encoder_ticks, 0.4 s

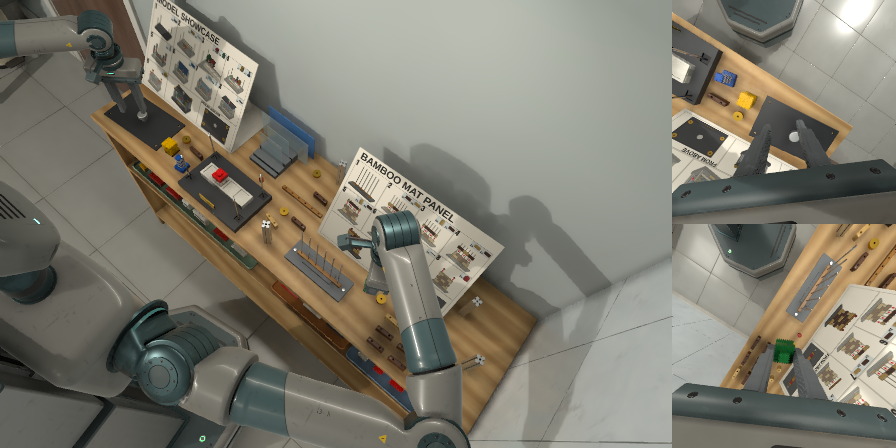R joints 125 80 -109 123 -78 99 -62, 430 -453 219, 1 -2 -100, 96 26 0, 33. L joints 99 62 -98 107 -86 89 -105, 560 387 136, -1 0 -100, -50 87 0, 44. Torso joints 631. Base. Camera 73 -467 1141, 42 15 -89, 50 -86 9
3465,2954,807,3453,1165,3179,1348,33,3177,2755,937,3270,1075,3063,853,44,631,0,0,2048

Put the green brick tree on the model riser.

3435,2761,808,3496,1213,3062,1617,30,3177,2755,938,3271,1076,3063,853,44,630,0,0,2048
